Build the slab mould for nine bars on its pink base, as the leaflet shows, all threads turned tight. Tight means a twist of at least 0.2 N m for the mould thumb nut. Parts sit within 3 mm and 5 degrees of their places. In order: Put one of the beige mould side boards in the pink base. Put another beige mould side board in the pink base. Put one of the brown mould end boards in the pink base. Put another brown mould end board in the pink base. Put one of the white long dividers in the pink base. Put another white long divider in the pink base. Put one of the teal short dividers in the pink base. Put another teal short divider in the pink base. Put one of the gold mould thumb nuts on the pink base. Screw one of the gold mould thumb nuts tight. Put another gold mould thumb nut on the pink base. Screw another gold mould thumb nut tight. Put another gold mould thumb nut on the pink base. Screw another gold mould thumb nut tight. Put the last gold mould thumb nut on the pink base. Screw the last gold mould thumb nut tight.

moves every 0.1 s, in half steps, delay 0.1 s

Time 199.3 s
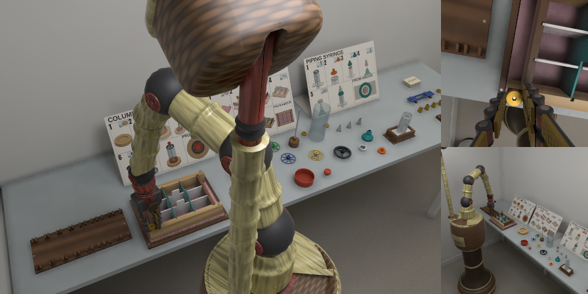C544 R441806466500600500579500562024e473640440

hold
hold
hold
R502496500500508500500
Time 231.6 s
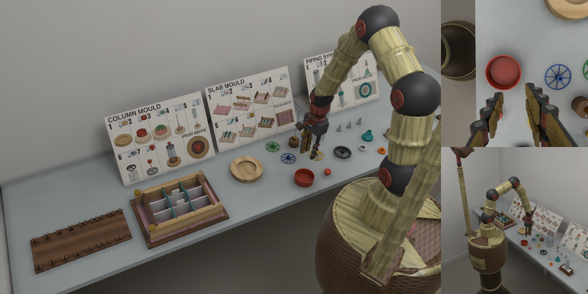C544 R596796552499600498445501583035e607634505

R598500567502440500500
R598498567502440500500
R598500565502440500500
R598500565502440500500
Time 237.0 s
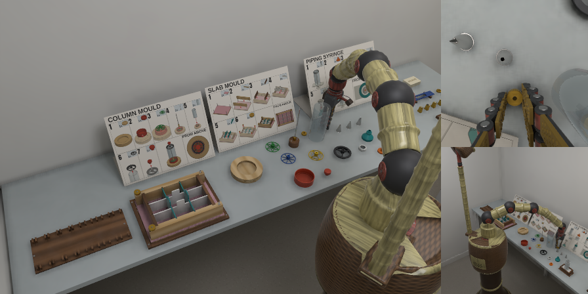C544 R632825628498600497435497424023e630692545

R501490496
R501470498
R501444498
R502410500
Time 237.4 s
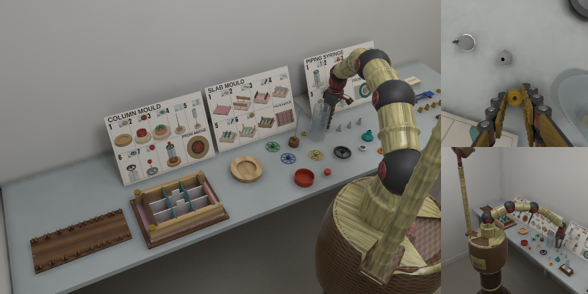C544 R632823628498600497435497424023e630691545

R502386500500496500500
R503368503500486500500
R501362504498476500500
R500360508498466500500
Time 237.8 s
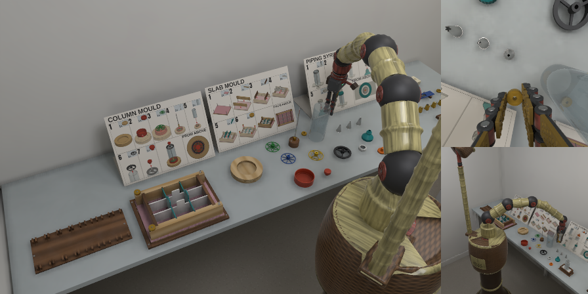C544 R632800629498600498440497420023e630676542

R497362513498458500500
R490368519498450500500
R481378525498448500500
R452414532500446500500
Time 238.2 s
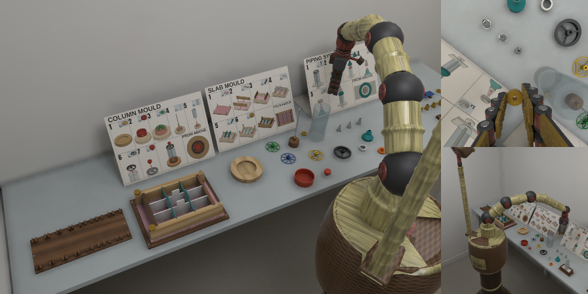C544 R631774632498600497466497406023e629662538

R422456528500446500500
R397492498500446498500
R388506462500448500500
R389508431500448500500
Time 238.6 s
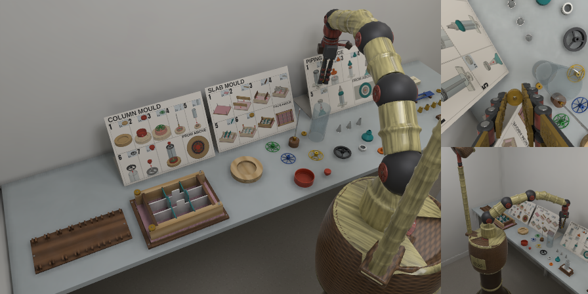C544 R615767636500600496502496400023e622663539

R395504422500448502500
R399506419500448502500
R399510421499448502500
R399512421498448500500
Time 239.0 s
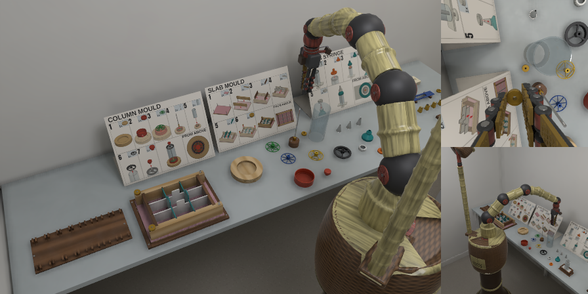C544 R591769619501600497542497409023e608651529

R397512421498448500500
R399510419500448500500
R400508417500448502500
R400508417499448502500
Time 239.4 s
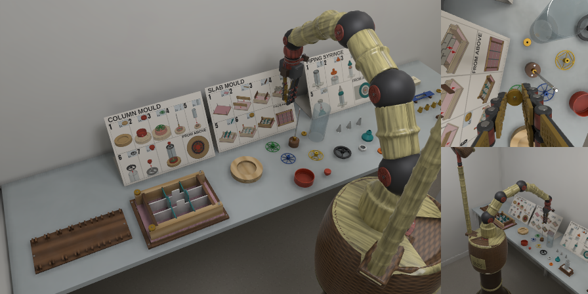C544 R573772606503600497568496427023e600647523

R401508419499448502500
R401510420499448502500
R399510421500448502500
R399510419499448502500
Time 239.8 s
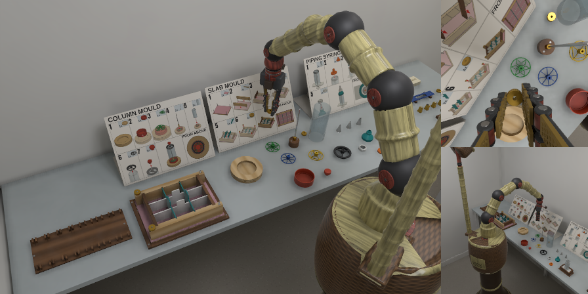C544 R553775590503600498590497456023e590643515

R398510417500448502500
R400510417499448502500
R401510419500448502500
R401508420499448502500
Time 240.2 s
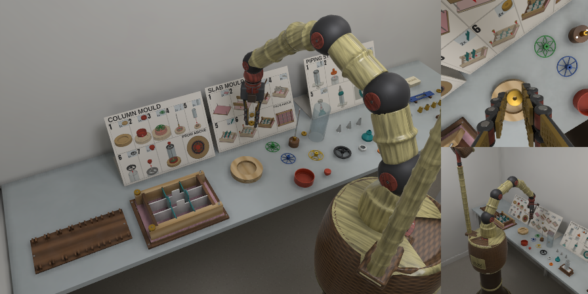C544 R532778574503600499600497492023e579643508

R401510419499448502500
R399510419499448502500
R399510421500448502500
R401510420500448502500
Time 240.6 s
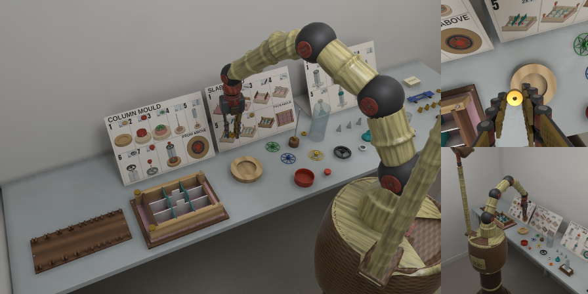C544 R511780559503600499596497528023e568644500

R401512420500450502500
R401520420499452502500
R406534425499458502500
R427560441499468504500
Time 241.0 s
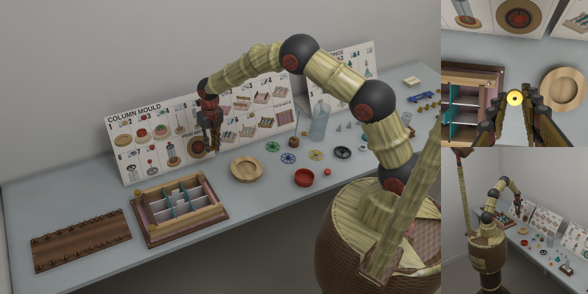C544 R491784543503600500581498559023e557648493

R451580458499480504500
R478580478499490502500
R494558493500496502500
R504530501
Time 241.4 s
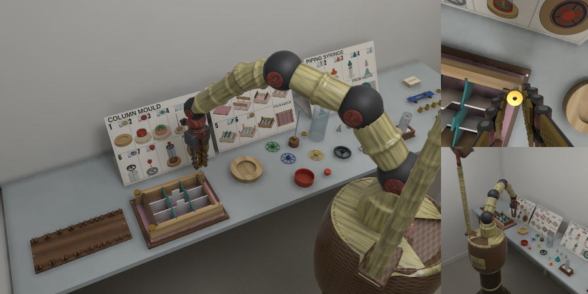C544 R481799535502600500572498569023e547659490

hold
hold
hold
hold
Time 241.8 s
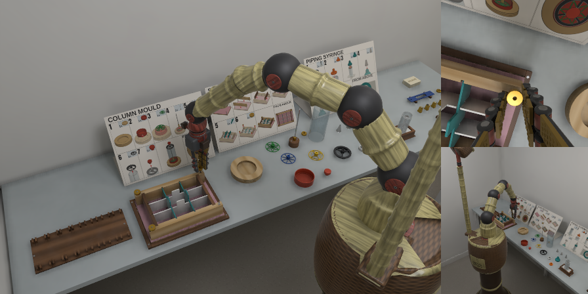C544 R481802535501600500572499569023e546662491

hold
hold
R505496503
R505496503
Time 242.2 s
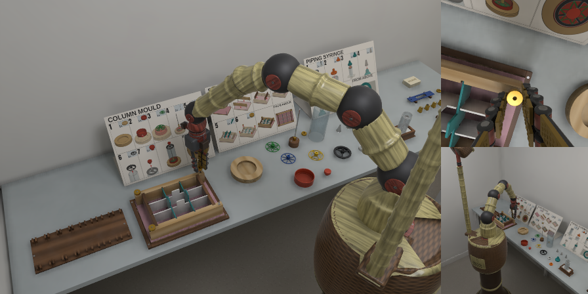C544 R481802535502600500572499569023e546662491

R505496503
hold
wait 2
R504498501500502500500
R504500501
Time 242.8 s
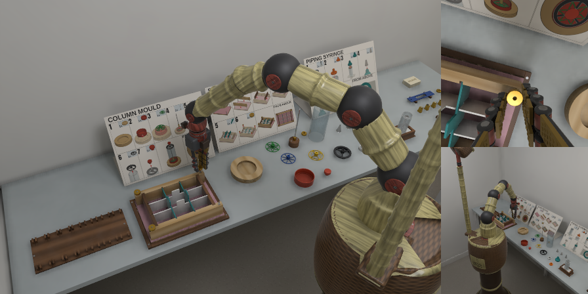C544 R481802536502600500572499569023e546662491

R504502501502502500500
R502502501
R504504499
R504504499
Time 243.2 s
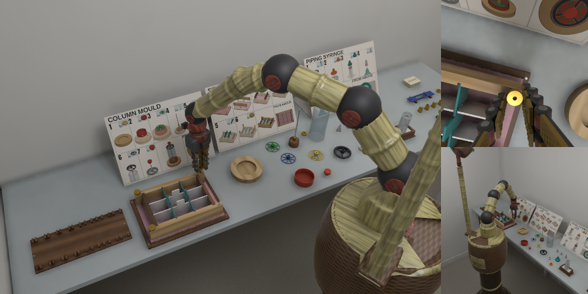C544 R482803536502600501573498568023e546663491

R504504499
R502504500
hold
hold
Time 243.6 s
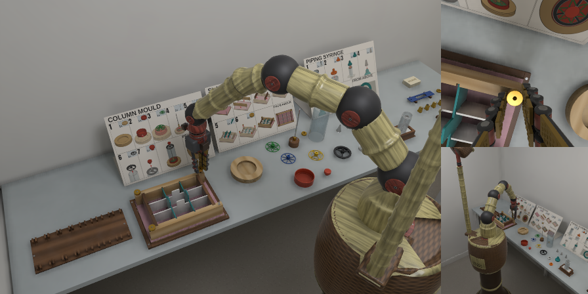C544 R482804536502600501573498568023e546664491

R502504501499500502500
R502506501497510505500
R502502501497550505500
R502496501499596502500
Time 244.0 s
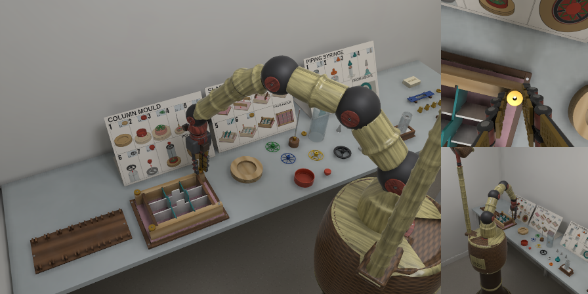C544 R482806536501600500576500565023e546665492

R502494501500624500500
R502494501500630500500
R503494503500630500500
R503494503500630500500
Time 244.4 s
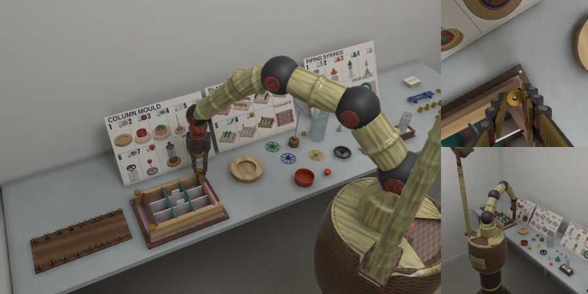C544 R482806536501600500599499487022e546665492

R503494503500628500500
R505494503500628500500
R505494503500630500500
R505494503500630500500
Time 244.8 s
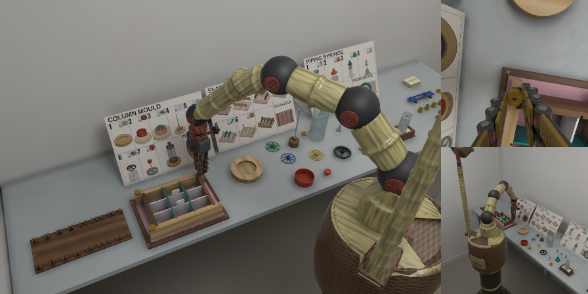C544 R481806536500600500552499414022e546665492

R505494503500630500500
R507494503500628500500
R506494501500628500500
R506494501500630500500
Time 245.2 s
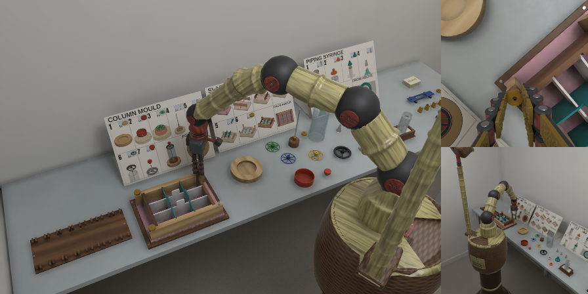C544 R482806536500600500465500406022e546665493

R506494501500630500500
R506494501500630500500
R506494499500628500500
R506494499500628500500
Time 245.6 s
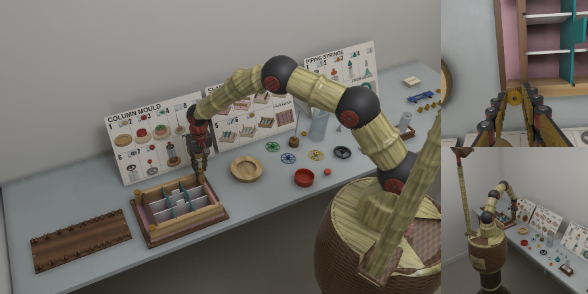C544 R482806537500600500405500469022e546664492

R506494499498630500500
R506494499498630500500
R504494499500630500500
R503494497500628500500
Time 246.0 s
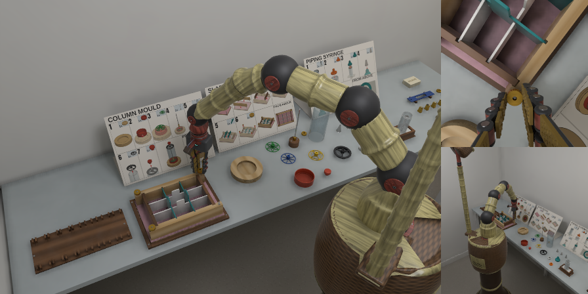C544 R482806536500600499416500555022e546664493

R503494497500628500500
R501494498500630500500
R502494500500630500500
R502494500500622500500
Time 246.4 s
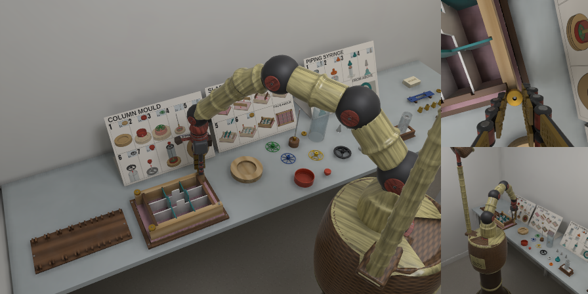C544 R482806536500600500491500600022e546664492

R502494500500580500500
hold
hold
hold
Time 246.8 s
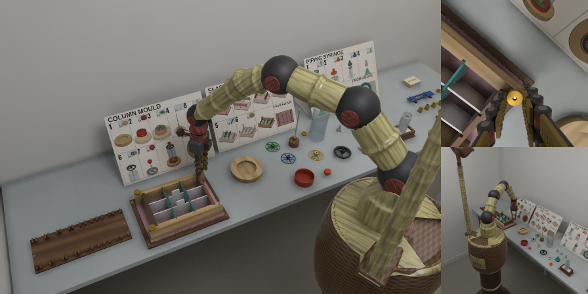C544 R482806536500600500536500593022e546664492

R502494500500500500510
R502494500500500500507
hold
hold
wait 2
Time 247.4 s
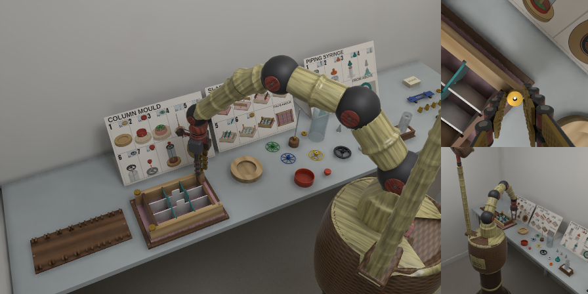C544 R482806536500600500536500593029e546664492

R504498501498474500500
R504496501500426500500
R504496501500388500500
R504496499500372500500
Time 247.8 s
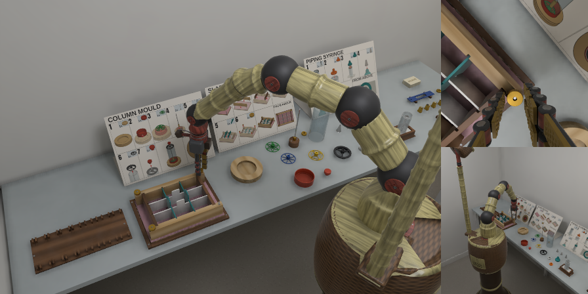C544 R482806536501600500516500599030e546665492

R504496501500370500500
R504496501500370502500
R504496501500372500500
R504496499500372500500
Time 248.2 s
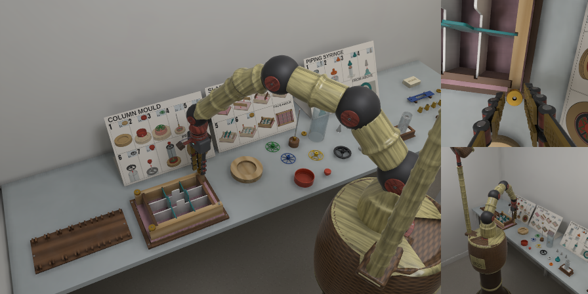C544 R482806536500600500433500574030e546664492

R502496500500370500500
R502496501500370500500
R504496501500370500500
R504496501500372500500
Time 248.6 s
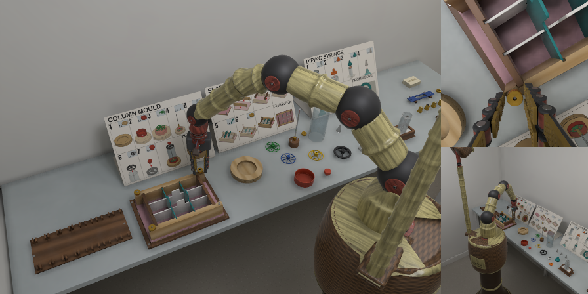C544 R482806536500600500400500494030e546664492

R504496499500372500500
R502496500500370500500
R502498500500370500500
R502498501500370500500
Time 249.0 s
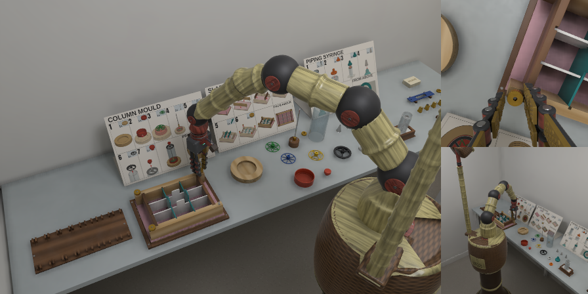C544 R482806536500600500442500418030e546664492

R502496501500372500500
R502494501500372502500
R504496499500370502500
R504496499500370500500
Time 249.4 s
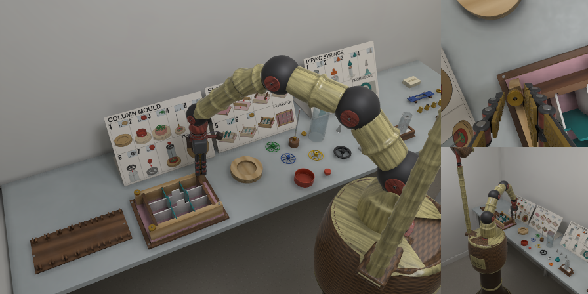C544 R482806537500600500538500408030e546664493

R502496500500370500500
R502496500500370500500
R504498499500370502500
R504496499500372502500
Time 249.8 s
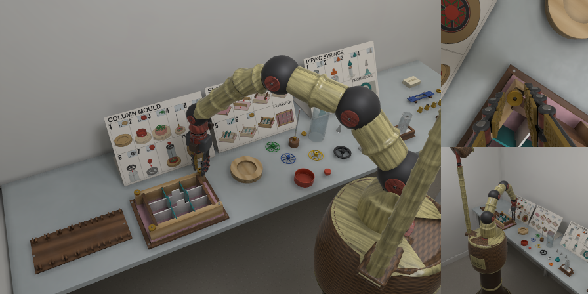C544 R482806536501600499593499462030e546665493

R502496500500372502500
R502496500502370500500
R504496499500398500500
R504496499500446500500
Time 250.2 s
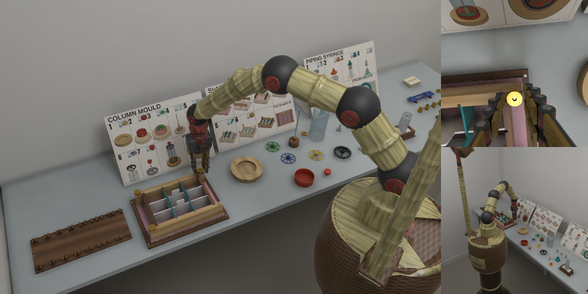C544 R482806536500600500587500549030e546665492

hold
hold
hold
hold
hold
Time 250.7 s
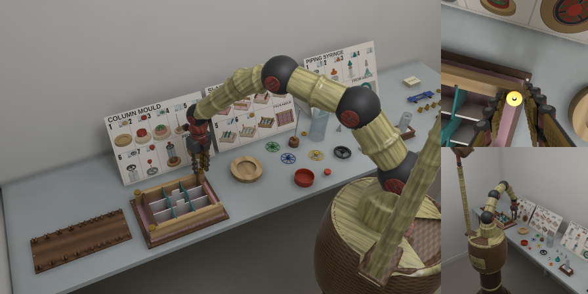C544 R482806536500600500573500568030e546664492

R504496499
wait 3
R502496500500498500482
hold
hold
R504496499
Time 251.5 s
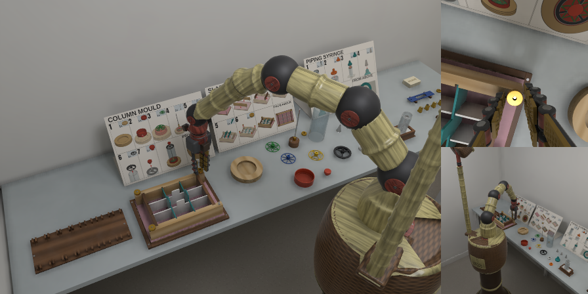C544 R482806536501600500573500569030e546664492

hold
hold
hold
hold
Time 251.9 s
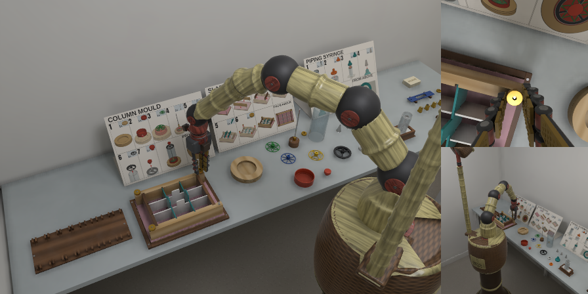C544 R482806536501600500573500568023e546664492

hold
hold
R504496499500528500500
R504496499500576500500
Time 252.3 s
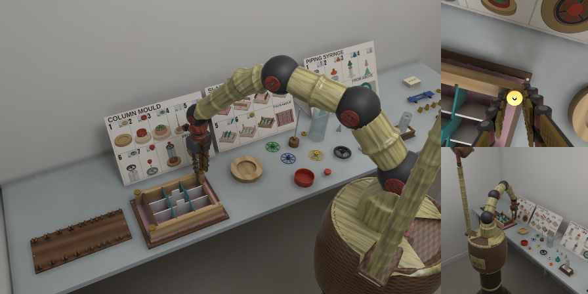C544 R482806536501600500573500568023e546664492

R504496499500612500500
R504496501500626500500
R504496501500628500500
R504496501500630500500
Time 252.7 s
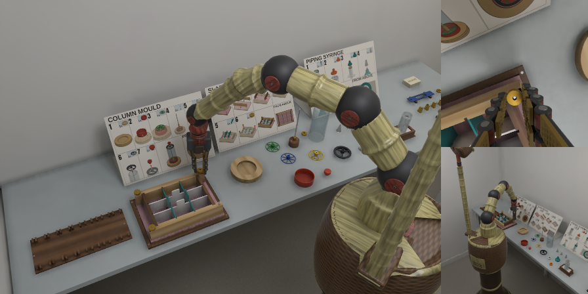C544 R482806536500600500600500499023e546664492

R504496501500630500500
R504496501500630500500
R506496501500630500500
R506496501500630500500
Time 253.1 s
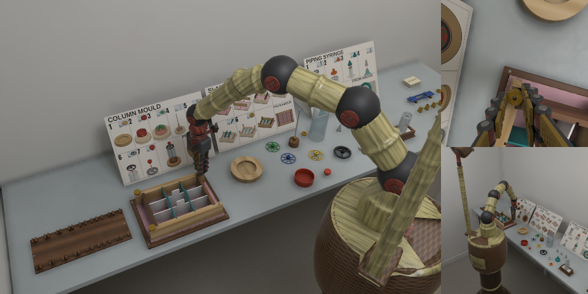C544 R482806536500600500561500421023e546664492

R506496501500630500500
R506496501500628500500
R506496499500628500500
R506496499500630500500
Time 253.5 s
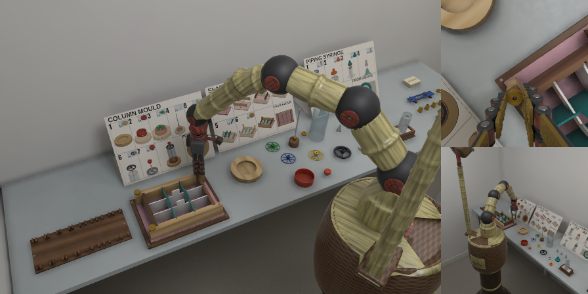C544 R482806536500600500476500403023e546664492

R506496499498630500500
R506496499498630500500
R506496499500630500500
R505496497500630500500
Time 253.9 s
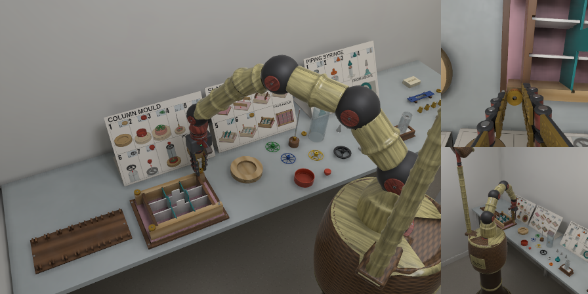C544 R482806536500600500409500458023e546664492

R505496497498628500500
R505496497498628500500
R503496497498630500500
R503496497500630500500
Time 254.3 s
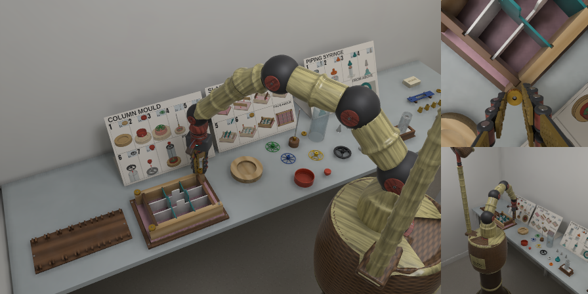C544 R482806536500600500416500555023e546664492

R503496497500630500500
R503496497500630500500
R501496498500630500500
R501496498500628500500
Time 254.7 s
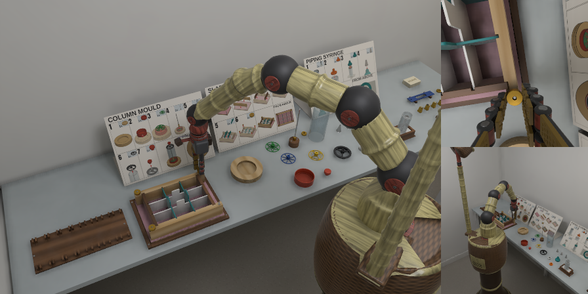C544 R482806536501600500480500598023e546664492

R502496500500602500500
R502496500500554500500
hold
R502496500500502502500
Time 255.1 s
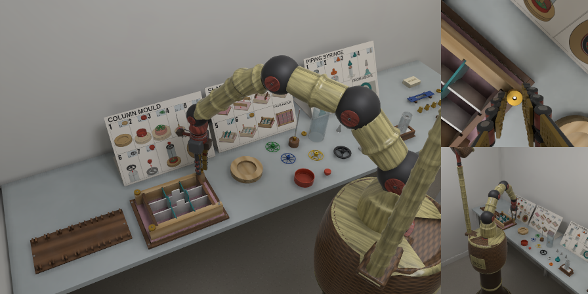C544 R482806536501600500536500593022e546664492

hold
hold
R502496500500500500510
R502496500500500500507
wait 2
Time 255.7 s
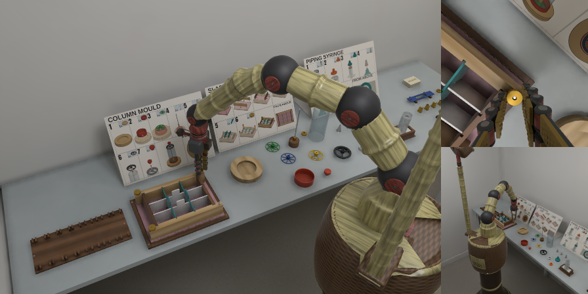C544 R482806536501600500537500593022e546664492

hold
hold
R504496501500492500500
R504496501500450500500
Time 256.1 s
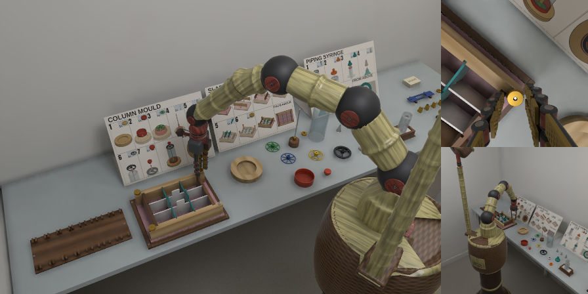C544 R482806536500600500536500593033e546664492

R504496499500404500500
R504496499500376500500
R504496499500372500500
R504496501500370500500
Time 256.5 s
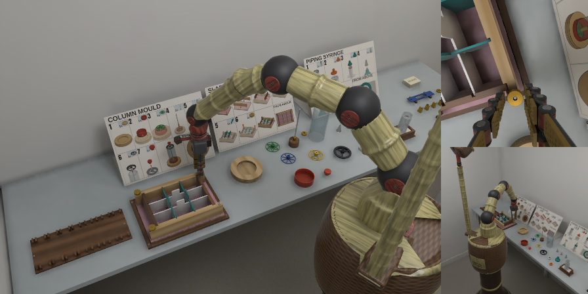C544 R482806536501600500462500592030e546664492

R504498501500370500500
R504496501500370500500
R504496499500372500500
R504496499500372500500
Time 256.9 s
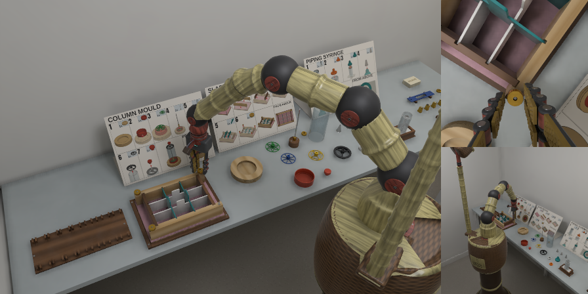C544 R482806536501600500407501538030e546664492

R504498499498370500500
R502496501500370500500
R502496501500370500500
R502496501500372500500
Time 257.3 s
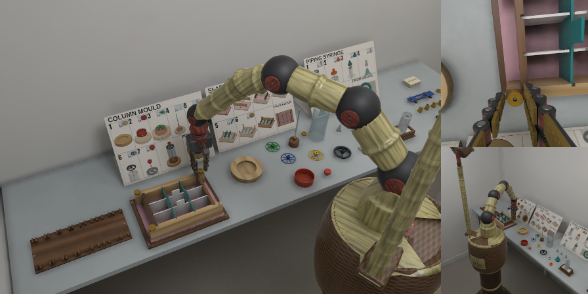C544 R482806536500600500413500451030e546664492

R502496501500372500500
R502496501500370500500
R502496500500370500500
R504496499500370500500
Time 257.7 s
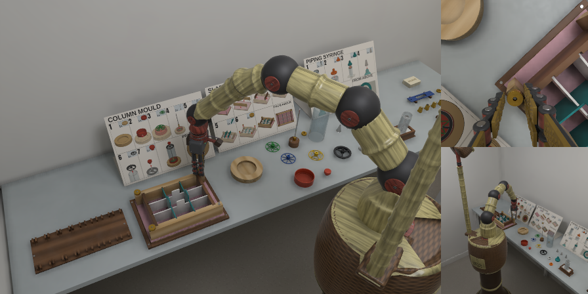C544 R482806536501600500484500401030e546665492

R502496500500372502500
R502496500500372502500
R502496500500370500500
R504496499500370500500
